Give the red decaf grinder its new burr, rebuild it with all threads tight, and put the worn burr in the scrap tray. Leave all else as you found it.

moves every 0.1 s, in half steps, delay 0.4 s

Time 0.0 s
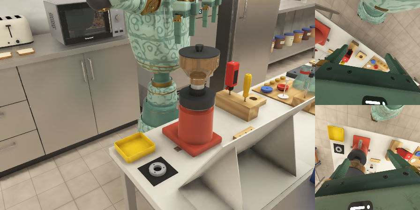C530 R524557473500600500549500587110e455518458 L561561548499600500549500587110e605493603

hold
B500498498
B501493493
R497500499 B503487486
B504481479
B504474472
B505468466
L496498500 B506463460
B507458454
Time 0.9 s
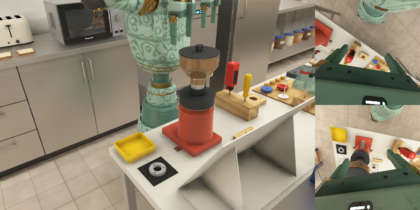C530 R519557469500600500552500585110e451518456 L558561542499600500552500585110e604493598

R499500498 B507453450
B507450447
B508447444
B508445441
B508444440
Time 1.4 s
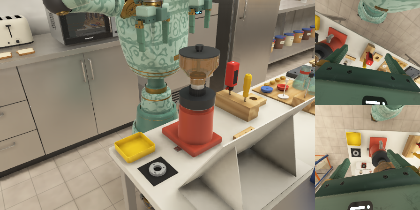C530 R493557449500600500564500577110e425518448 L543561515499600500564500577110e597493566

B508444440
B508444441
B508445442
B508448444
B508451447
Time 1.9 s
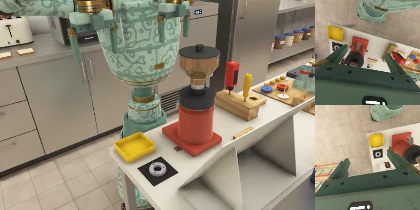C530 R449558426500600500580500560110e384518441 L512561480499600500580500561110e577493519

B507454451
B506459456
B506464461
B505469467
B504475474
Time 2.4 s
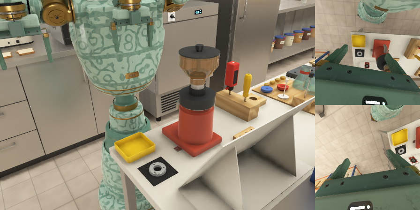C530 R403558415500600500591500542110e342518443 L476561454500600501591500542110e547493477

B504481480
B503488487
B501494494
hold
hold
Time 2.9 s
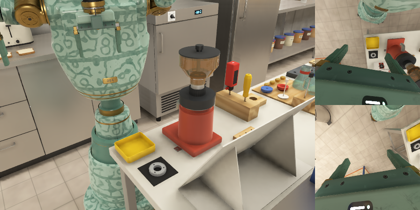C530 R374558413500600500595500530110e315518449 L452561442500600501595500530110e523493454

hold
hold
R539508510512514493465 L544488506500534500465
R581516523525528483500e526472459 L590474513500568500500
R599518526529532481500e532478452 L612472514500580500500
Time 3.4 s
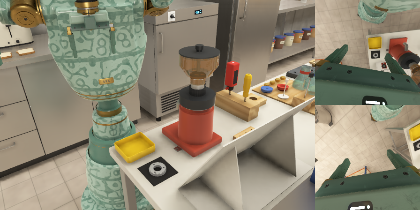C530 R371557413500600500596500528110e310518451 L449561441500600500596500528110e519493450

R599520526529532481500 L609474513500580500500
R594520524530532479500 L602472512499580498500
R592518524529532477500 L603470514501580497500
R594516524529532477500 L606472515501580497500
R596516523530532479500 L608472514501580497500e569540567
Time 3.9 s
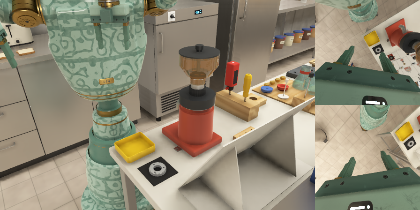C530 R388561417512598517599486508075e315513443 L468557444499600500598501480075e535498456

R598516522528534480500 L607472512501580497500
R595516521528534478500 L604472511499580498500e552516583
R593514522529532477500e529530464 L605472513498580496500e544480605
R595512521530532479500e530536464 L606472515500580496500e533458616
R596514519530534479500e535534464 L606474517501582497500e519458613
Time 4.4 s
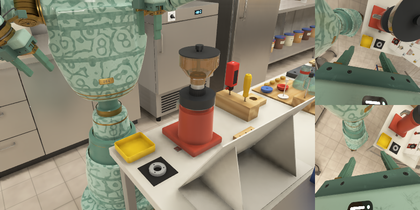C530 R414566424537586536592472472075e325510432 L496549447499600501557501418075e559509473

R596514517529534477500e538532467 L608478516499582498500e511472606
R594514517528534480500e538544467 L608488520499586498500e512500590
R593514516528534480500e541556468 L606498525499590498500e512520575
R593512516530534479500 L604512531499592498500e512542566
R593512516530534479500 L601526534498594496500
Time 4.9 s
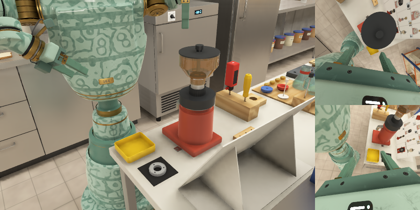C530 R440571429564565542572469438075e335517421 L526542451499600501483500402075e570505502

R593514516530534479500 L593542537500592496500
R592514514528534480500 L586552540501590497500
R592512512528534480500 L579562543501586497500
R589512511528532480500 L571570546499582498500
R584514510521526483500 L567574546499580498500
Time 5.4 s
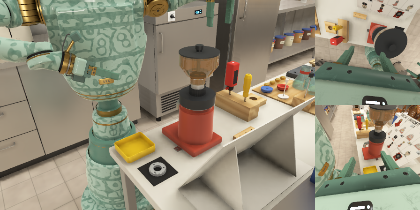C530 R467575433585540533543481412075e349529412 L554546459499600500413499450075e574514522

R581514512513518490500 L561568542501574497500
R579514513507508495500 L537542526501546497500
R576514512 L513514510499516498500
R571514510
R567512509
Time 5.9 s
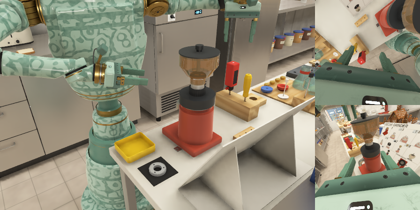C530 R491579436597519516517498401075e370545407 L574564472499600500404499527075e572532538

R542508508
R514502503 L500500500
hold
hold
hold
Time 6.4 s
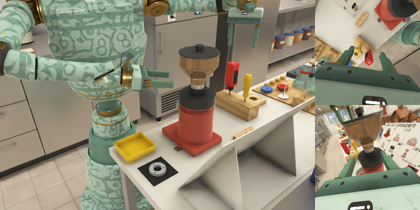C530 R511582439597518515515500401075e391551408 L577568474500600500409500541075e571536541

hold
hold
hold
hold
hold
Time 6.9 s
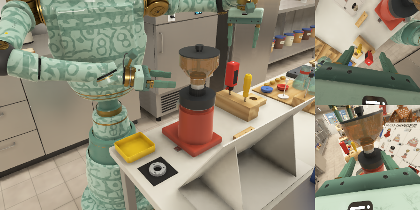C530 R512582439597518514515500401075e393551409 L577568474500600500408500540075e571536541

R535502505
R568506508
R581508512
R578506511
R563506511
R547506509
R539506505500502500500
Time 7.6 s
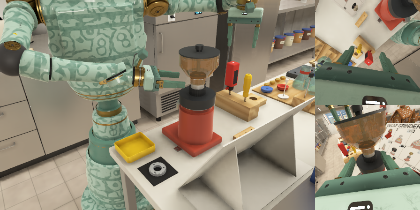C530 R522583440597518514515500401075e400552411 L577568474500600500408500540075e571536541

R533504506
R519502503
hold
hold
R498500501500500500460
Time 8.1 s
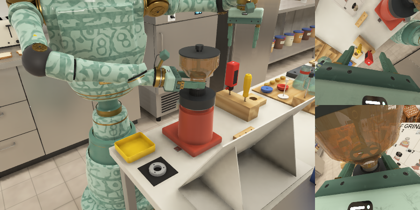C530 R537585443597518514514500401075e414556418 L577568474500600500408500540075e571536541

R501500502500500500460
R501500502500500500460
R499498503500500500490
R499498503500500500490
R499498503500500500490
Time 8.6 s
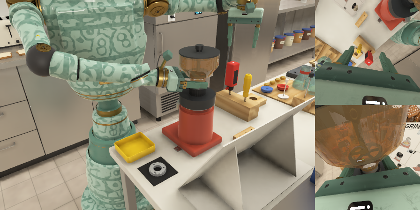C530 R538585443597518514514500401055e417556419 L577568474500600500408500540075e571536541

hold
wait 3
R500490500
R500478500
R498468501
R498464501
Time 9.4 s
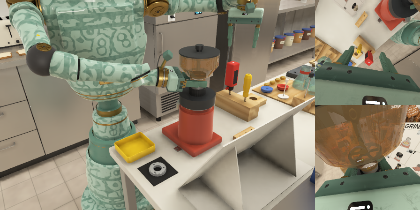C530 R538586443597518514514500401052e417556419 L577568474500600500408500540075e571536541

R495458498
R487456490500502500500
R463470474500508500500
R441486457499512498500
R426496446499514498500
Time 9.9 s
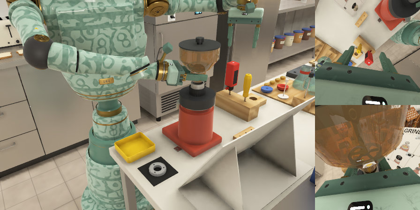C530 R538579443597518514514500401052e417550417 L577568474500600500408500540075e571536541

R416498439500518500500
R411498437500518500500
R411500437500518500500e412492480
R410502435500518500500e412494487
R410500435500518500500e413492493
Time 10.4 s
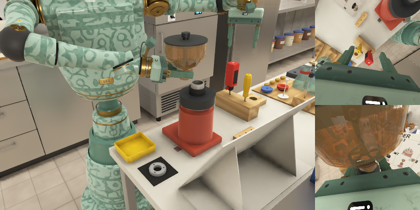C530 R524574432598518504504500400052e407541410 L577568474500600500408500540075e571536541

R410500435500518500500e410494498
R410500434500520500500e411498504
R408500434500520500500e411500511
R409500436500518500500e409498516 L494500496500504500500
R409502436500518500500e416500522 L467508477500518500500
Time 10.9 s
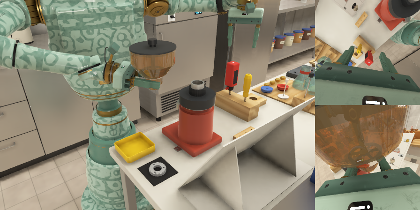C530 R499574415597518486486500401052e382538405 L577568474500600500408500540075e571536541

R410502435498520501500e417498526 L436518455500534500500
R413502436498518501500e425500529 L421522446499540498500
R417502441500516500500e432500530 L418522443499542498500
R428500452500516500500 L420522442500542500500
R442498459500514500500 L421522446501542502500
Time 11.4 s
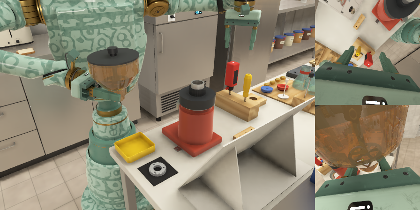C530 R474574397593518469468500405052e358538409 L572569470500600500413500549075e572535540

R459498469500508500500 L431520453499538503500e506468435
R470500480500506500500e487498510 L442516459498532501500e503496438
R477500486498506501500e487502510 L443514461498530501500e502520436
R482498488e487504510 L433518454498534501500e498538423
R485498491500502500500e492500506 L427520450497536503500e490548420
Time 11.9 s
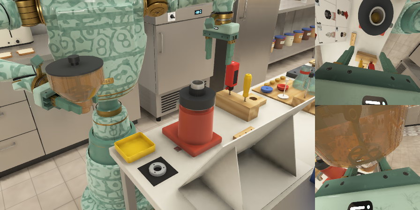C530 R455574383588518456455500411052e341537416 L550576455501600501438499579075e575522523

R491500495 L452514468497524503500e491536447
hold
hold
hold
L497498499500500500500
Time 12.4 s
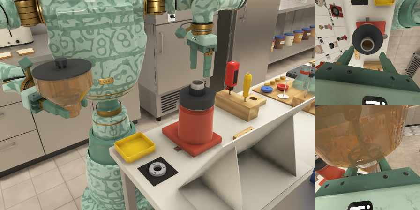C530 R449575379586518453452500412052e336537419 L533581442500600501465499594075e574527503

hold
hold
R499496503
L501500502
hold
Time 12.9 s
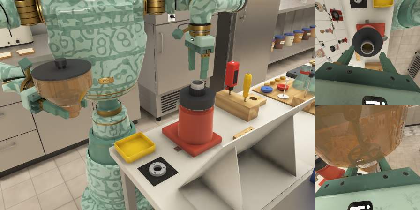C530 R449575379586518453452500412052e336537419 L533581442500600500466500594075e574529501

hold
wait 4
L501518502500496500500
L503538501500490500500
R500498500 L503546501500488500500
L501546502500490500500
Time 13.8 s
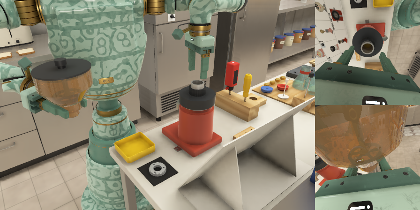C530 R449574379586518453452500412052e336537420 L533581442500600500466500594075e574529501

L501546502500490500500
L501542502498490501500
L501524502498494501500
L501508502
L498500501
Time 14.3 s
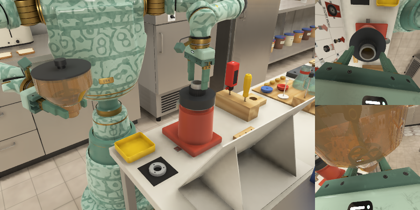C530 R449574379586518453452500412052e336537420 L533592442500600501458499591075e574533501

L498498501500500500460
L500498500500500500460
L501498502500500500460
L502498499499500498490
L500498500499500498490
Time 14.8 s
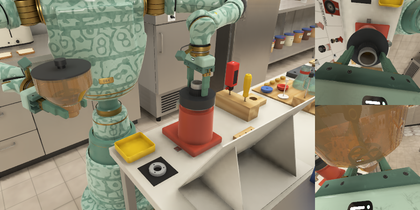C530 R449574379586518453452500412052e336537420 L533596442500600500455500589075e574535502

L500498500500500500490
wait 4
L502498499500484500500
L502498499500466500500
L502498499500448500500
L500498500500432500500
L500498500500414500500
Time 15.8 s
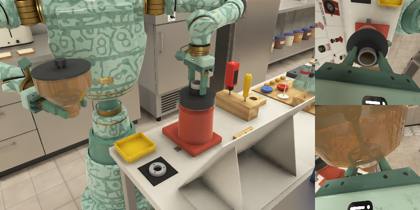C530 R449574379586518453452500412052e336537420 L533596442500600500453500588058e574535501

L500498500501400502500
L501498502501396502500
L501498502499396503500
L498498501499394503500e503484501
L498498501500394504500
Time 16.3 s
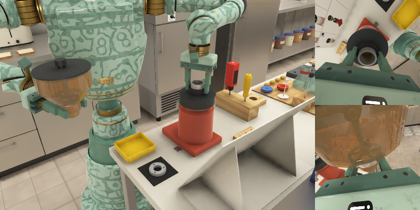C530 R449574379586518453452500412052e336537420 L533596442501600500409500542058e574534501

L498498501500396504500
L496498502499396503500
L496498502499394503500
L496498502499394503500
L496498500499396503500
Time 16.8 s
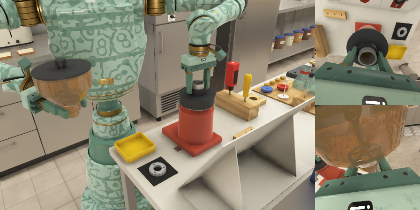C530 R449574379586518453452500412052e336538419 L534596442501600501417501445058e574531500

L496498500499396503500
L496498500497394503500
L497498499499394503500
L497498499498396501500e499486498
L497498497500396500500
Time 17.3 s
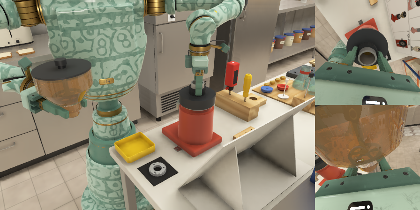C530 R450574379586518453452500412052e336537419 L534596443501600501504501400058e574530500

L497498497501394502500
L499498498499394503500
L499498498498394501500
L499498498501394502500
L499498498501396502500
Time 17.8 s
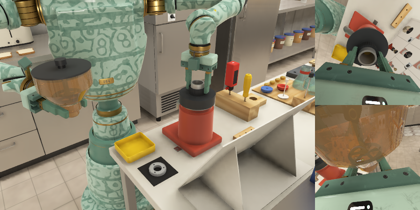C530 R449574379586518453452500412052e336537419 L534596443500600501587500451057e574527500

L499498498498396501500
L499498498498394501500
L499498498499394503500e501484502
L499498498499396503500
L499498498498402501500
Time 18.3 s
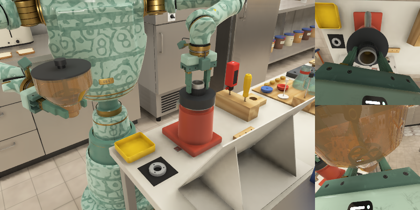C530 R449574379586518453452500412052e336537419 L533596442500600501587499549057e573525500

L500498500498430501500
L500498500498462501500
L500498500498474501500
L500498500498476501500
L500498500500478500500
